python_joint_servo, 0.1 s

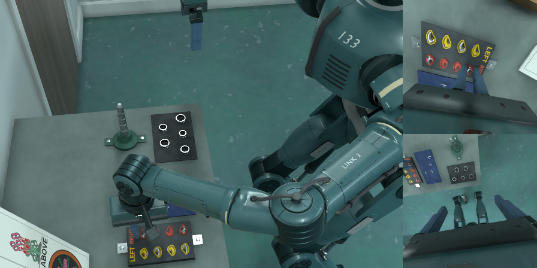R joints 105 26 -69 96 -72 115 -103, 406 -91 313, 0 0 -100, 0 -100 0, 110. L joints 85 32 -96 69 -91 80 -53, 571 213 25, 1 0 -100, 100 -1 1, 16. Torso joints 333. Base. Camera 562 753 978, -14 -63 -77, -98 20 1
right.servo_j([1.828, 0.455, -1.203, 1.678, -1.261, 2.010, -1.805])
right.gripper.move(0.110)
left.servo_j([1.483, 0.560, -1.671, 1.206, -1.591, 1.398, -0.932])
left.gripper.move(0.016)
torso.move(0.333)
base.move(0.000, 0.000, 0.000)

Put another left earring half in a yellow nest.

left.servo_j([1.487, 0.561, -1.669, 1.208, -1.589, 1.402, -0.931])
left.gripper.move(0.026)
